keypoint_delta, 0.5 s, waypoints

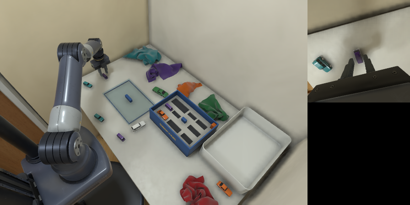R -343 850 898, 1 100 0, 74 0 67, 31. Base. Camera 1690, 0 80 60, 100 1 0

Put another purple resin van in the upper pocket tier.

R501520498499500500498501502 B500500500
